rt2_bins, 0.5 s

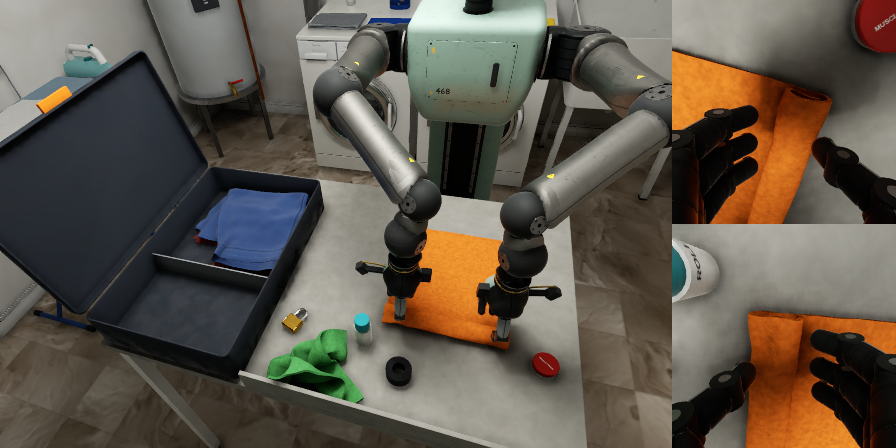R 608 -58 56, -6 -5 -100, -98 -18 7, 40, tips 0 -30 145, 23 28 147, 0 27 147, -23 29 147. L 605 143 57, -6 -4 -100, 98 17 -7, 41, tips 0 31 145, 23 -28 147, 0 -28 147, -23 -27 147. Base. Camera 1142 62 853, -65 -30 -70, -32 94 -10

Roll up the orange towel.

0 130 129 133 115 120 186 217 128 132 127 128 125 128 128 125 127 128 125 128 130 128 132 114 119 186 217 128 124 126 128 131 127 128 131 127 128 131 127 128 128 128
